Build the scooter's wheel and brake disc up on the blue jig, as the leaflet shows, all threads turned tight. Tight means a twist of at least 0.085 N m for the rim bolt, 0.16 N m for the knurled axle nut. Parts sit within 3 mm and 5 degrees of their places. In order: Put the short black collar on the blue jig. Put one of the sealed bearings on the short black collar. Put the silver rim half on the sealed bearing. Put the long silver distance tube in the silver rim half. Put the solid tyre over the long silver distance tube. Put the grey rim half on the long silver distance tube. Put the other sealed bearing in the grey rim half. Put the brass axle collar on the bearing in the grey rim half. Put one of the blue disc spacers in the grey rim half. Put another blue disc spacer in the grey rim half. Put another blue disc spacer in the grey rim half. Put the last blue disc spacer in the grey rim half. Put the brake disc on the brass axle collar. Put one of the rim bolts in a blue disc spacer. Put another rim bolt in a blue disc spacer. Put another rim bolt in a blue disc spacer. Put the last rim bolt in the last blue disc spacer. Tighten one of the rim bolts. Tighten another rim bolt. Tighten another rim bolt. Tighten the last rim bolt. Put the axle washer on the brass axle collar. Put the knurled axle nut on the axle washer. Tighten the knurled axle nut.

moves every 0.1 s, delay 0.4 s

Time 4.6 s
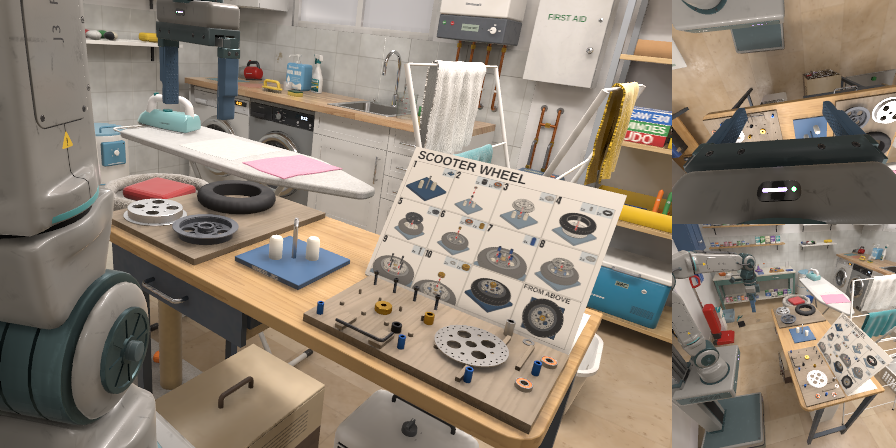C520 R453526421500600501424500565110e447463333

hold
B500500502
B500500507
B501500514
B501500523
B502500530
B502500537
R499500500 B503500542
B503500549
B503500554
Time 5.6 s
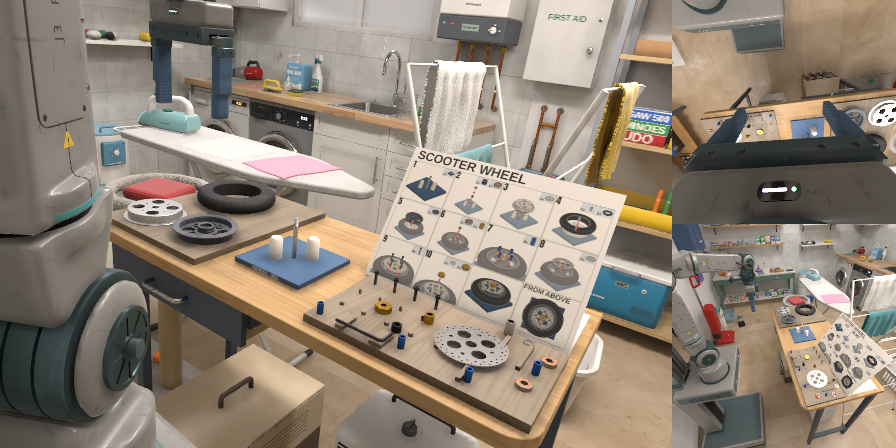C520 R450526422500600500421500562110e447463334

B503500560
B503500565
B504500571
B504500575
B505500579
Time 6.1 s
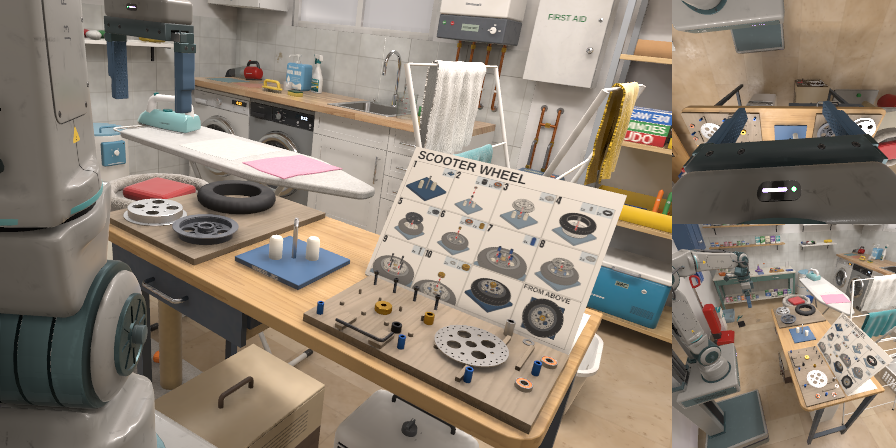C520 R435526423500600500413500549110e446463336

B505500583
B505500586
B504500588
R499500499 B505501589
B505501590
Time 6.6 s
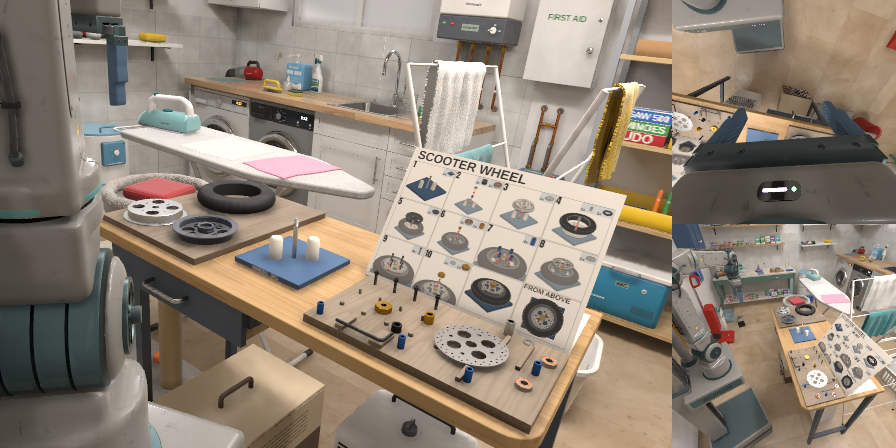C520 R412526421500600500403500525110e444463339

R500500500 B505501591
B505501590
B505501590
B505501588
B505501586
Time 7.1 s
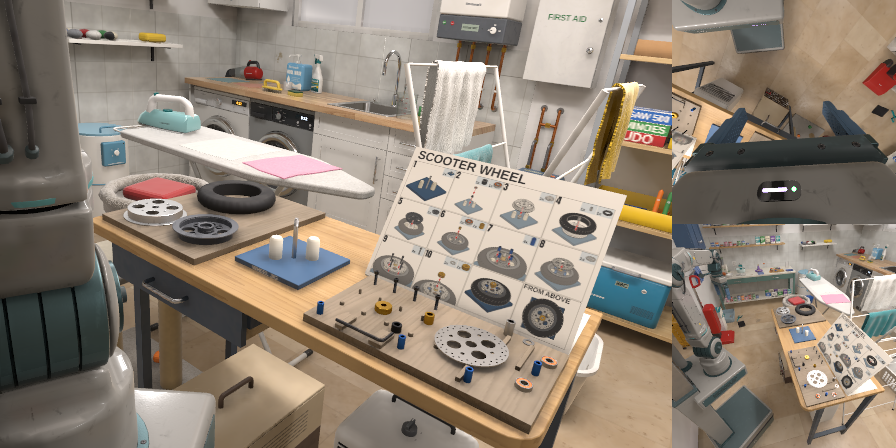C520 R385526410500600500400500494110e441463343

B505501582
B504501579
B504501576
B504501572
B504501567
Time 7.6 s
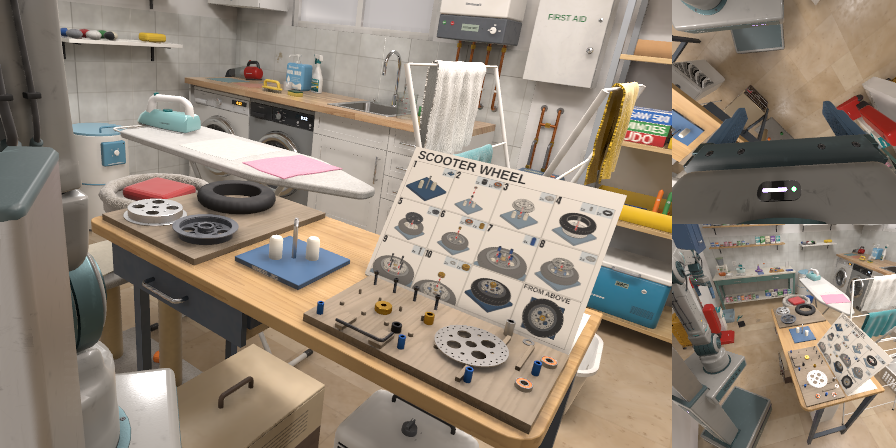C520 R362526391500600500407500464110e437463345

R500500501 B503501561
B503501555
B502501549
B502501543
B502501537
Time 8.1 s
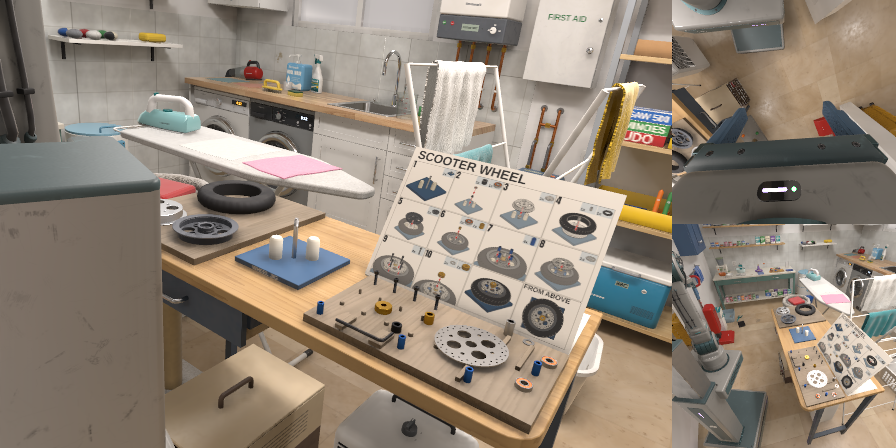C520 R348526371500600500420500440110e433463345

B502500530
R500500501 B501500522
B500500515
R501500501 B500500509
B500500502
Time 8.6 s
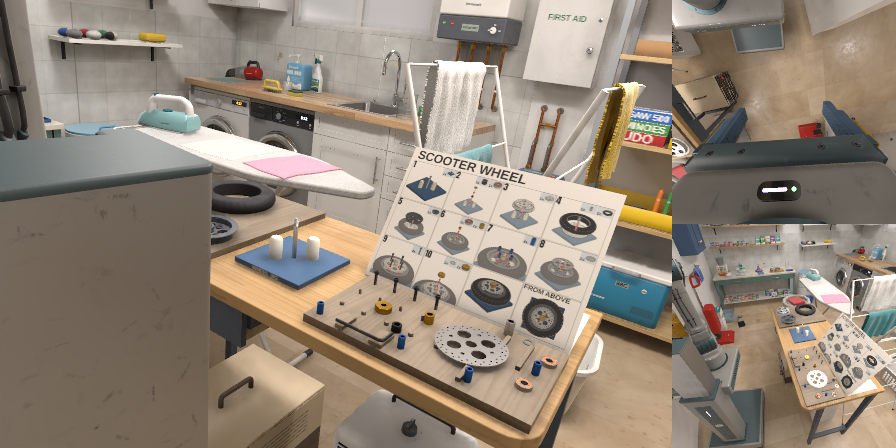C520 R343526356500600500431500427110e430463345

B502500494
B503500485
B505500475
R500500501 B507500466
B510500460
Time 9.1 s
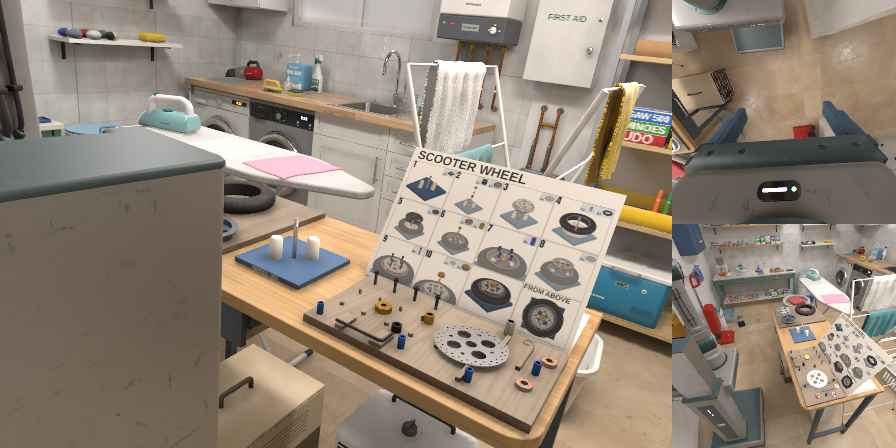C520 R342526351500600500435500424110e429463345

B511500453
R500500501 B513500446
B514500439
B515499433
R500500501 B517499427
